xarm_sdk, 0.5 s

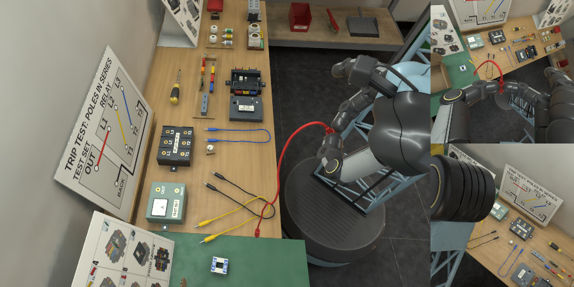R 558 -122 541, -13 -52 -85, -92 -25 30, 5, tips 0 -17 158, 30 95 176, 0 11 161, -30 94 176. Camera 845 -87 872, -38 -37 -85, -70 71 1
arm.set_servo_cartesian([558.0, -122.1, 541.0, 160.6, -26.2, -65.9])
arm.set_gripper_position(26)
arm.move_thumb(0.0, -16.7, 158.5)
arm.move_index(30.3, 94.5, 175.9)
arm.move_middle(0.0, 11.2, 160.8)
arm.move_ring(-30.3, 94.3, 176.4)

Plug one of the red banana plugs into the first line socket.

arm.set_servo_cartesian([530.9, -192.0, 540.9, 174.9, -25.3, -121.1])
arm.set_gripper_position(0)
arm.move_thumb(0.0, -1.2, 148.7)
arm.move_index(30.3, 95.3, 176.2)
arm.move_middle(0.0, -14.5, 142.6)
arm.move_ring(-30.3, 93.8, 176.0)
